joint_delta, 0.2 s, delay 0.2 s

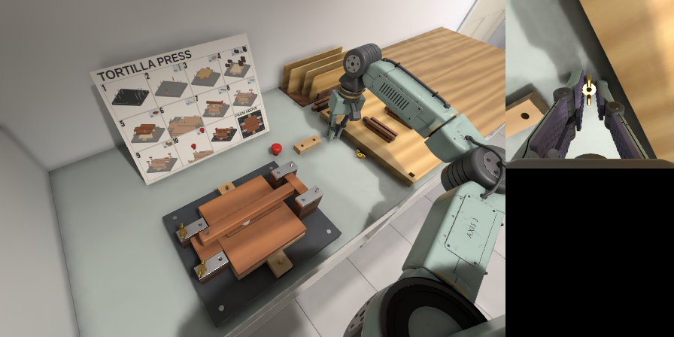R joints 62 99 -81 80 97 -100 30, 767 -217 900, 0 0 -100, -19 -98 0, 13. Torso joints 597. Base. Camera 261 218 1444, 60 -19 -78, -26 -96 3

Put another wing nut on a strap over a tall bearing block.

R498512506493510491498487 B500500500
